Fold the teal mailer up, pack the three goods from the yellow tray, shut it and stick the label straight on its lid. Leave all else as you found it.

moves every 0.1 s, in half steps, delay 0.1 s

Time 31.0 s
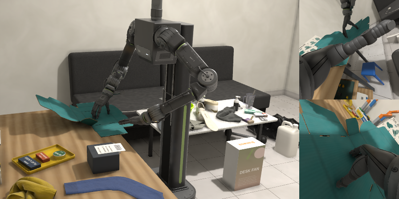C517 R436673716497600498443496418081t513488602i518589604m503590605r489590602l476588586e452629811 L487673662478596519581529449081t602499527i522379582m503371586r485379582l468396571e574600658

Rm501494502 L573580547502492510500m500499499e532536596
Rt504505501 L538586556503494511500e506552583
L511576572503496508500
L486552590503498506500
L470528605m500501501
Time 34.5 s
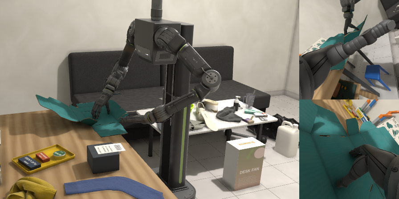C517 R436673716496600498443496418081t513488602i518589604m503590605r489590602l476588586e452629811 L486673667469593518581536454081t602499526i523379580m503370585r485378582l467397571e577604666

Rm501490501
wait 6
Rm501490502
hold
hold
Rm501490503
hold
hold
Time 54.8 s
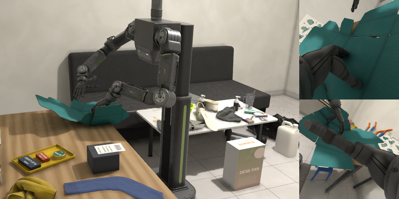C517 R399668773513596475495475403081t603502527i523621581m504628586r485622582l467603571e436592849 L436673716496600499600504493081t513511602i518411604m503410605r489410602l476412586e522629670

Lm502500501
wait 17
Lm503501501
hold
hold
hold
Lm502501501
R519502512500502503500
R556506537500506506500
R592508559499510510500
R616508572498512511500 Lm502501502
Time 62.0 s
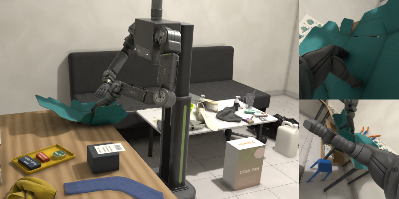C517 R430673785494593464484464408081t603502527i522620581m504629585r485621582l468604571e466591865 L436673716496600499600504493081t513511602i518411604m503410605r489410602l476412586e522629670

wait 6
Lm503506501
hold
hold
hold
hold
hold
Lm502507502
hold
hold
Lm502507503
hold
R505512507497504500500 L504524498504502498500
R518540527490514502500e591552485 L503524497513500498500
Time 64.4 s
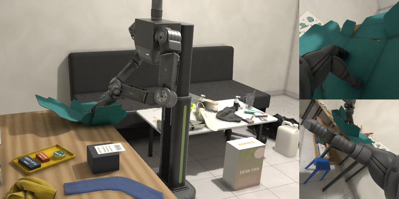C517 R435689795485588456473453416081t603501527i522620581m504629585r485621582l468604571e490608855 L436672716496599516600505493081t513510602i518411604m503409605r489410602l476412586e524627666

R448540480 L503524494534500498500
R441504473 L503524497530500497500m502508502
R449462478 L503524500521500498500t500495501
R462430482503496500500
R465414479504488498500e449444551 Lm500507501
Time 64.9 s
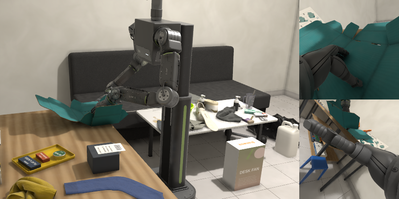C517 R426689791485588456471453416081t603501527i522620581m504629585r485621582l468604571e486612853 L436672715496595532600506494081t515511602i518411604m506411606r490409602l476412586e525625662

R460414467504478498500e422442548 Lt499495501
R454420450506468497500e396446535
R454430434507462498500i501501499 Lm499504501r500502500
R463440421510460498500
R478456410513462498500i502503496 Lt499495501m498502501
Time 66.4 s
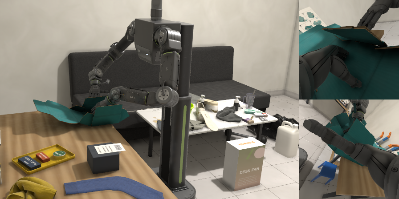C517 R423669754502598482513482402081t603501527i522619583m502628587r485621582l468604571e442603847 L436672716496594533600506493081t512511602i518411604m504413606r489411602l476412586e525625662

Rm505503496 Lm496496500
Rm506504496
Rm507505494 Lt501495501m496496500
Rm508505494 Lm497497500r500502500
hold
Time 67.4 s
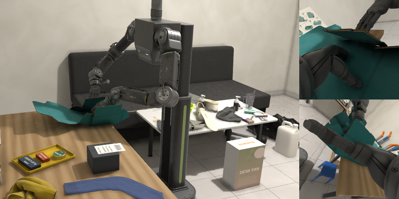C517 R423670753502599483513483402081t603501527i522620581m506632581r485621582l468604571e442603847 L436672715496594533600506493081t513510602i518411604m503410605r490411602l476412586e525625662

R477492549493504499500m499505492 Lr498501501
R460482583487510496500m497505492
R447466603483512495500m496503495
R443448599480514493500m495498502 L501522501497498497500m498498500r497501500
R445422582480512490500m498494509 L502518504483500498500
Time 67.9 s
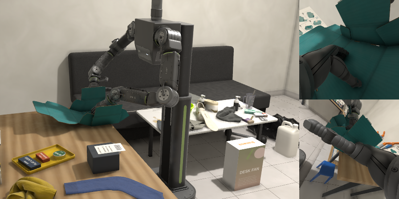C517 R418666765503597476508476403081t603501527i522620581m502637574r485621582l468604571e444597853 L436672715497594533600506493081t513510602i518411604m503409605r491410602l476412586e525625662

R449400562480510487500m501492511 L500512506467500497500
R452388541479510484500m503494508 L500506508459498498500
R455396511485510487500 L496502504456498498500m499500500
R457420467495512490500 L487498496460498499500r501500500
R459444423505514494500 L475494483469498499500m500500501r501499500
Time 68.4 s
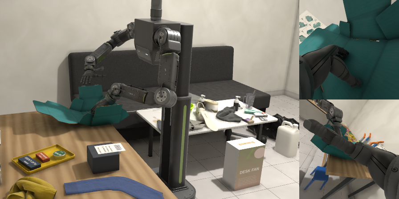C517 R408646773509593464497464407081t603501527i522620581m503629586r485621582l468604571e445582861 L435672716498600508600503492081t513508603i518411604m502409605r488411602l476412586e522628668

R462464390513516498500 L462494468479498500500m501501500r501499500
R462474372517518502500 L453496460t500502500
R465478366519520506500 L447498460t500504500
R471482371517524508500 L446498462m501501500
R486490390513528509500 L446498467t500502500
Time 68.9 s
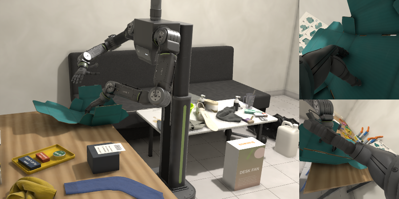C517 R400641751506596474486475404081t603501527i522620581m503628586r485621582l468604571e434592848 L426672709498600499600502493081t513510603i518411604m503410605r489410602l476412586e515628668

R504498415509536511500 L448498472
R527508441504542514500 L449498476e456486492
R540514458498546517500 L452500476e456486492
R548518471497548519500 L451500474m500499500e456486495
R550518475495550520500 L462500471
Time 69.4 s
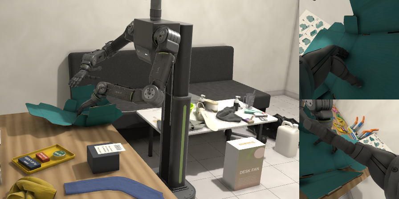C517 R403643739493597478466477409081t603501527i522620581m503628586r485621582l468604571e434601841 L417672704498600499600502493081t513510603i518411604m504411605r489410602l476412586e508626667

R548518476495550520500 L490500467
R550520480493550520500 L522500461m499499500
R555522487491548522500 L543500458
R562526497487546523500 L548500459
R568530505484544526500 L535500473
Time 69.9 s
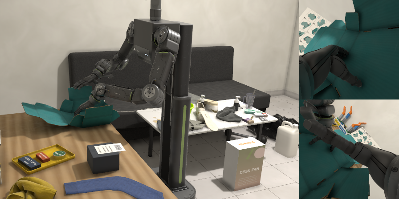C517 R413647735472594479441466427081t603501527i522620581m503628586r485621582l468604571e456622834 L418672697498600499600502493081t513510603i518411604m503410605r489410602l476412586e510624662

R571534511483542528500
R573536515482540529500
R573538515482540529500e678518470
R574538513482540529500e668502463
R569532511484534526500e638494463
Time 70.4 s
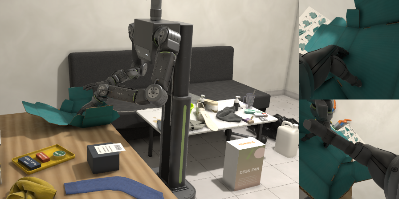C517 R425653737451585478431448449081t603501527i522620581m503628586r485621582l468604571e483629831 L420672695498600499600502493081t513510603i518411604m503410605r489410602l476412586e512623661

R548520506491522519500
R527510503495510512500
hold
hold
hold
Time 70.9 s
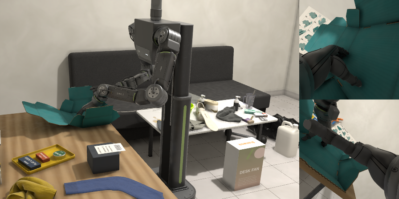C517 R432656738441578480432438461081t603501527i522620581m503628586r485621582l468604571e501628826 L420672695498600499600502493081t513510603i518411604m503410605r489410602l476412586e512623661

L501498501
hold
hold
R503498503 L504498501
L504496501
hold
R503498503
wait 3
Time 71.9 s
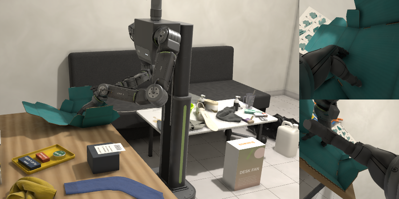C517 R432656738441578480432438461081t603501527i522620581m503628586r485621582l468604571e501628826 L420671695498600499600502493081t513510603i518411604m503410605r489410602l476412586e512623661

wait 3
Rt496492513
Rt494490518
Rt494491518
Rt492492518
Rt490492518
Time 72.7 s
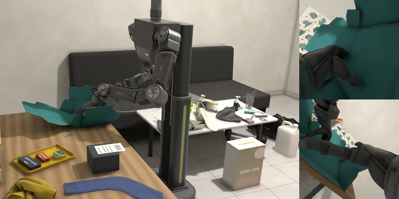C517 R432656738441578480432438461081t596493550i522620581m503628586r485621582l468604571e501628826 L420671695498600499600502493081t513510603i518411604m503410605r489410602l476412586e512623661

Rt488490514
Rt487488512
Rt488490509
Rt490493508
hold
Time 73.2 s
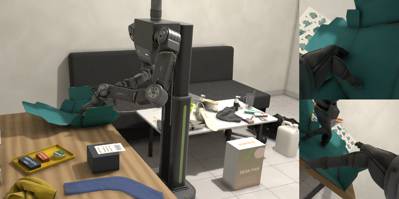C517 R432656738441578480432438461081t579482571i522620581m503628586r485621582l467604571e501628826 L420671695498600499600502493081t513510603i518411604m503410605r489410602l476412586e512623661

hold
hold
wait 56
R503516506507500507500 L507506501
R503534508515500513500 L510512501500498500500
R499548504519500517500 L514518502
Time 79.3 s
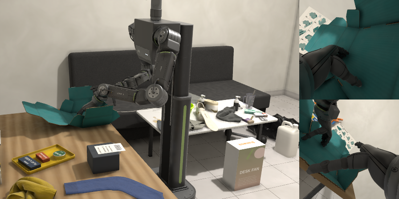C517 R432657738440578480432438461081t575480575i522620581m503628586r485621582l468604571e501628826 L420671695498600499600502493081t513510603i518411604m503410605r489410602l476412586e512623661

R490550496518500516500 L514520502500496500500
R475532486510500509500
R459510479501500501500 Lm501502501
R452492476490500493500 Lt502502500m501503501
R448484474480500487500 Lm501504501
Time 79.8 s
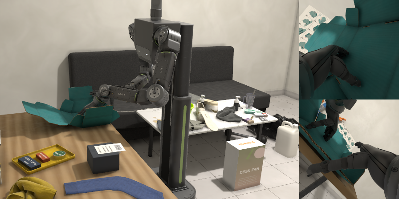C517 R428664737434574487437436455081t575480575i522620581m503628586r485621582l468604571e498630822 L422673695498600499600502495081t511509603i518411604m503407604r489410602l476412586e513624661

R446490473475502480500t499497499 Lm501505501
R445500472475502474500t498497499 Lt503503499m502506502
R449514473483502471500t497496499 Lm502507502
R455530475493502472500t496496500
R464538481500502479500t497498502 Lm501507502
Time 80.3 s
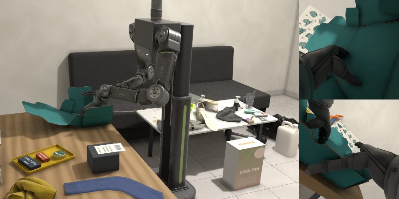C517 R420663732444580477429440464081t575478573i522620581m503628586r485621582l468604571e493632818 L422673695498600499600502495081t511509603i518411604m503408605r489410602l476412586e514624661

R477542487503500484500t499501502 Lt504503499m501507502
R487546494t500502502 Lm501508502
R493544496t502503499
R496532499t504504499 Lt504501499
R496520499t504505499 L506516500t504500500m501509502
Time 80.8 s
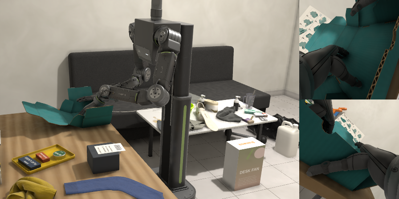C517 R416671730452585477423447464081t574478574i522620581m503628586r485621582l468604571e489634814 L422673695497600499600503495081t513511603i518411604m504408605r489410602l476412586e514624661

Rt504504498 Lt504499500m501510502
R496514496t503503498 Lt503498500
R496512496500502500500t503502497 Lm500509502
Rt503501497 Lt501497500m500509502
Rt503501497 Lt505496501
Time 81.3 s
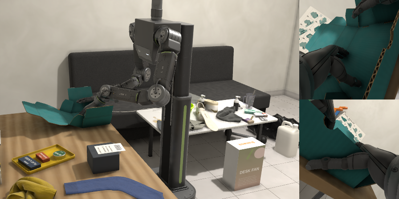C517 R416672730454586477423448463081t580483570i522620581m503628586r485621582l468604571e488634814 L422673695496600499600504495081t512510602i518411604m504410605r489410602l476412586e514624661

Rt503501497 Lt501496501
Rt500500499 Lt504497501
Rt498499502 Lm500507502
Rt498499502 Lt503497501
Rt500500501e498510496 Lt502497501e497508500
R495510493e497516497 Lt500497501e497514497
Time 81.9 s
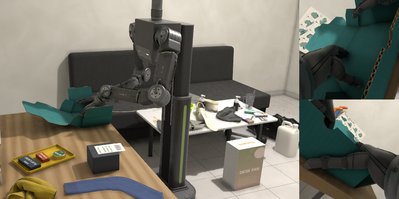C517 R416672730454586477422448463081t581483568i522620581m503628586r485621582l468604571e488634814 L423673695496600499600504495081t512509602i518411604m504411605r489410602l476412586e515624661

Rt499500501e496524499 L501514499t504498501e496520496
Rt497500503e499530499 Lt503498501m500506503e497526494
Re500536500 Lt504498501e495530493
R496510496t501501500e499542501 Le494536492
Rt502501498e497548500 Lt503498500e492540490
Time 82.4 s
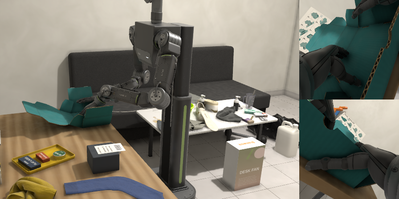C517 R416672730454586477423448464081t580482570i522620581m503628586r485621582l468604571e487640816 L423672695495600499600505495081t512509603i518411604m503411606r489410602l476412586e514629660

Re497554500 Lt500498500m500506501e491544489
Rt500500501e496558499 Lt503498500e488546489
Rt500500501e494560497 Le487548488
Rt499500501e493560496 Le485548489
Rt496500503e494560495 Lt504498501e485548489
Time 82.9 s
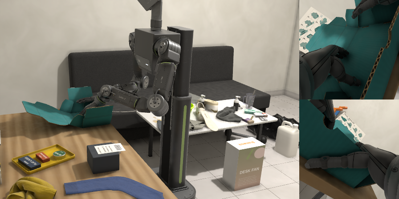C517 R416672730454586477423448464081t581483570i522620581m503628586r485621582l468604571e485650817 L423673695496600499600504495081t512509602i518411604m504411605r489410602l476412586e513637657

Re493560493 Le485548492
Rt501501500e492560490 Lt503498501m500505501e484548491
Rt504501496e491560489 Lt502498500e483546492
Rt503500497e491558489 Lt500498500e484544494
Rt499500500e492552488 Lt504498501e486540495
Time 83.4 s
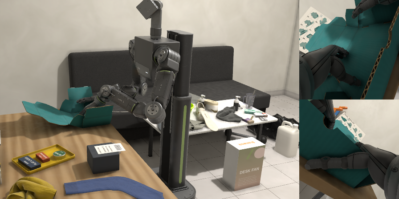C517 R416672730454586477423448464081t581483569i522620581m503628586r485621582l468604571e484660817 L423673695496600499600504495081t512509602i518411604m503411605r489410602l476412586e510645655

Rt499500502e494546489 L500516497t504498501e487536496
Re495540488 Le490530496
Rt500501501e497532489 Lt503498501e491524498
R497512494t498501502 Lt502498501
Re500516492 L500518500t500498500e497514500
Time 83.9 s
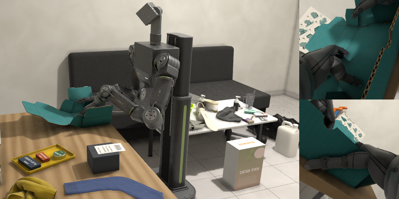C517 R416672730453585477423448464081t580482570i522620581m503628586r485621582l468604571e482669815 L423673695496600499600504495081t513509603i518411604m504411605r489410602l476412586e507652654

Rt500501500 Lt503498500m499505502
R496512496t503501497 Lt503498500
Lt502498501
Lt501497501
Lt504498501
Rt500500501 Lm500504502
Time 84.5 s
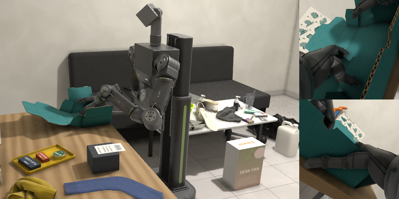C517 R416672730453585477423448464081t582483569i522620581m503628586r485621582l468604571e481670815 L423673695496600499600504495081t512509602i518411604m503411605r489410602l476412586e507652654

Lt503498501
Rt498500502
Rt496500504 L500518497t500498500
Lt504498500
Rt500501500
Rt503501497 Lt503498501
Lt502498501
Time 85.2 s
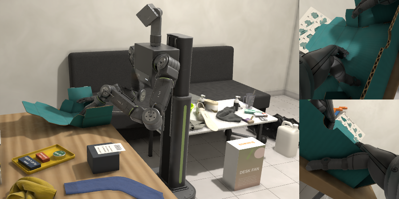C517 R416672730453585477423448464081t579483570i522620581m503628586r485621582l468604571e481670815 L423673695496600499600504495081t512509602i518411604m503411605r489410602l476412586e507652654

Rt502500498 Lt500497500m500504501
Lt504498500
Rt499500501
Rt498500502 Lt504498501
Lt503498501
Rt501501500 Lt502497501
Rt502501499 Lt500497501
Rt501500499 Lt504498501m500503502
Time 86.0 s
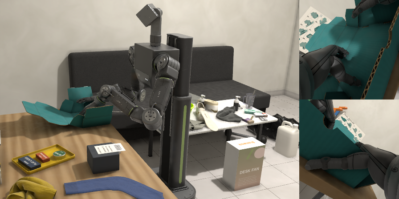C517 R416672730453585477423448464081t581483569i522620581m503628586r485621582l468604571e481670815 L423673695496600499600504495081t513509602i518411604m503411605r489410602l476412586e507652654

Rt499500501 Lt503498501
Rt498500502
Rt499500501 Lt502498500
Rt501500499 Lt500498500
Lt504498500
Lt504498501
Rt499500501 Lt503498501
hold
Lt502498500
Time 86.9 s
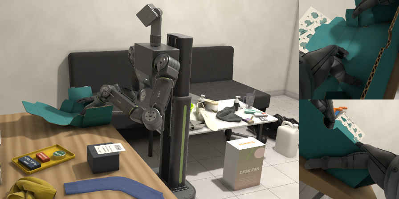C517 R416672730453585477423448464081t581483569i522620581m503628586r485621582l468604571e481670815 L423673695496600499600504495081t513509602i518411604m504410605r489410602l476412586e507652654

Rt501500500 Lt500498500
Rt501500499 Lt504498500
Rt499499500 Lt503498501
Rt497499502
Rt499500501 Lt502498501
Rt501501499 Lt500498500
Lt504498501
Rt501500498 Lt503498501
Rt501500499
Rt501500499 Lm499503501
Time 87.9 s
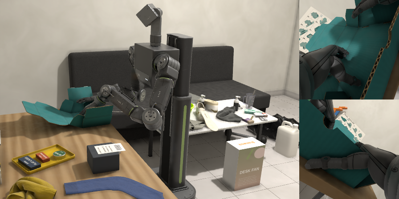C517 R416672730453585477423448464081t582483568i522620581m503628586r485621582l468604571e481670815 L423673695496600499600504495081t512509602i518411604m503410605r489410602l476412586e507652654

Lt500498500
Rt499500501 Lt504498501
Lt503498500
Rt500500501
Rt501500499 Lt502498500
Rt499500500 Lt500497501
Rt497500503 L500512497t504498501
R497516494t499501502 L497488494503496497500e488482484
R496520496t502501499 L492462490503494500500t503498500m500503501e476462467
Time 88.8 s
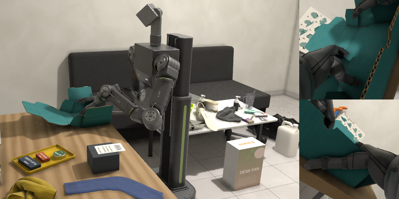C517 R416672730453585477423448464081t580482569i522620581m503628586r485621582l468604571e481670815 L423673695496600499600504495081t512509602i518411604m503410605r489410602l476412586e507652654

L485438484503486511500t501498500e478452459
Rt500500499 L481426483504478522500t497502501m500499500e484454461
Rt498500502 L476428481506472532500t495503500m500498499e494458465
L475432483506470538500t499503500m500498499e499470475
Rt501501500 L474434482509468541500
